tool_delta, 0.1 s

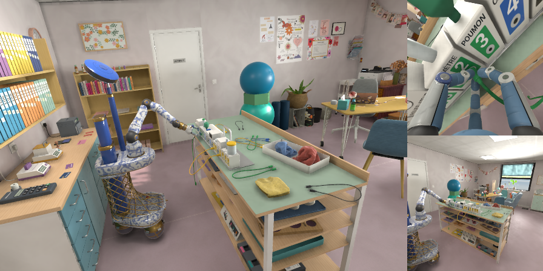R -103 751 1994, 83 54 14, -48 82 -33, 9, tips 0 -9 144, 11 7 145, -13 8 146. Base. Camera 1660, -3 36 93, 100 8 0

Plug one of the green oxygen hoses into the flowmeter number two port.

R501498505499490517512t500522485i470482475m532480474 B500500500
